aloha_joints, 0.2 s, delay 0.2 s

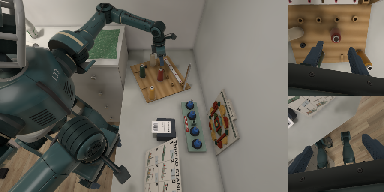R joints 112 32 -87 105 -68 99 -105, 399 -99 374, 0 0 -100, 0 -100 0, 110. L joints 91 102 -96 105 85 -80 34, 326 554 188, 10 6 -99, 51 -86 0, 55. Torso joints 277. Base. Camera 553 -143 858, -26 51 -82, 91 41 -4
[1.583, 1.779, -1.671, 1.830, 1.478, -1.388, 0.597, 0.50, 1.955, 0.565, -1.518, 1.824, -1.186, 1.733, -1.841, 1.00, 0.277, 0.000, 0.000, 0.000]

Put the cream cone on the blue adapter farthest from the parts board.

[1.657, 1.980, -1.754, 1.745, 1.467, -1.329, 0.314, 0.50, 1.949, 0.566, -1.522, 1.831, -1.193, 1.726, -1.839, 1.00, 0.280, 0.000, 0.000, 0.000]
